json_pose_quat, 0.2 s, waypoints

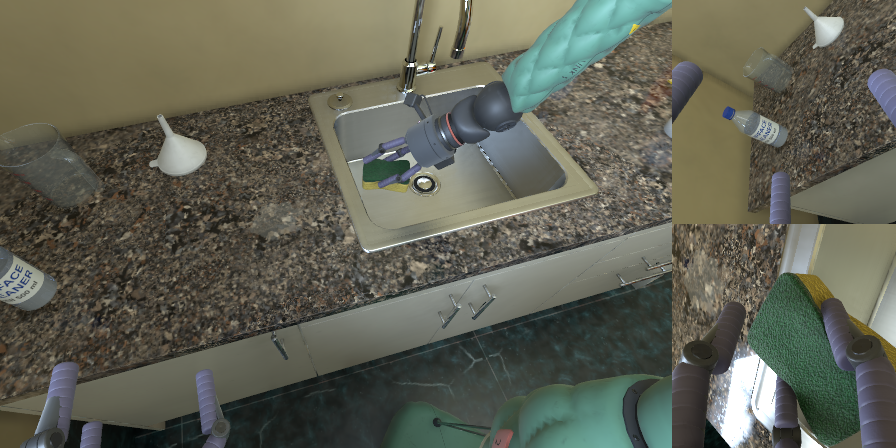R 535 -408 978, 68 30 -67, 5 -93 -37, 53. L 528 104 1224, 76 -63 -17, -64 -68 -35, 102. Camera 355 55 1524, 29 -46 -84, -87 -50 -3
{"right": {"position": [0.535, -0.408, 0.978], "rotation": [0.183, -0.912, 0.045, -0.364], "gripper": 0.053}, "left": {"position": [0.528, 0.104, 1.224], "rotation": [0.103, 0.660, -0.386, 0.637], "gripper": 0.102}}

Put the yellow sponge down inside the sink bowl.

{"right": {"position": [0.498, -0.449, 0.956], "rotation": [0.162, -0.909, 0.102, -0.370], "gripper": 0.052}, "left": {"position": [0.528, 0.103, 1.224]}}
